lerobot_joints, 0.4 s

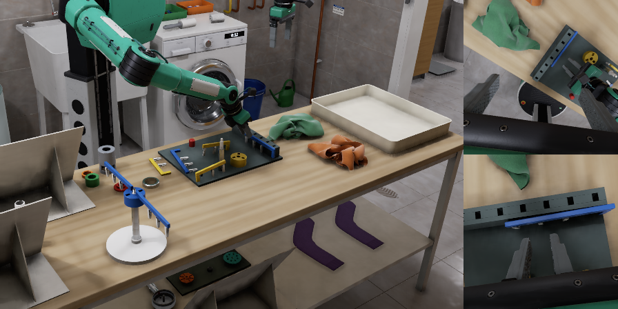R joints 77 22 -110 89 -109 35 9, 601 27 84, 20 46 -87, 92 -39 1, 26. L joints 98 31 -86 85 96 -98 55, 653 150 415, 0 0 -100, 0 -100 0, 110. Torso joints 762. Base. Camera 1459 -1650 1017, -42 77 -48, 87 50 4
{"right_j1.pos": 76.6, "right_j2.pos": 21.8, "right_j3.pos": -110.4, "right_j4.pos": 89.2, "right_j5.pos": -109.1, "right_j6.pos": 35.2, "right_j7.pos": 9.2, "right_grip.pos": 23, "left_j1.pos": 98.0, "left_j2.pos": 30.8, "left_j3.pos": -86.5, "left_j4.pos": 85.1, "left_j5.pos": 96.1, "left_j6.pos": -98.1, "left_j7.pos": 55.1, "left_grip.pos": 100, "t1.pos": 761.8, "forward.pos": 0.0, "left.pos": 0.0, "turn_left.pos": 0.0}

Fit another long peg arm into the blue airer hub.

{"right_j1.pos": 75.5, "right_j2.pos": 20.7, "right_j3.pos": -110.4, "right_j4.pos": 87.5, "right_j5.pos": -109.4, "right_j6.pos": 34.7, "right_j7.pos": 8.8, "right_grip.pos": 23, "left_j1.pos": 98.0, "left_j2.pos": 30.8, "left_j3.pos": -86.5, "left_j4.pos": 85.1, "left_j5.pos": 96.1, "left_j6.pos": -98.1, "left_j7.pos": 55.0, "left_grip.pos": 100, "t1.pos": 761.7, "forward.pos": 0.0, "left.pos": -0.1, "turn_left.pos": 0.0}
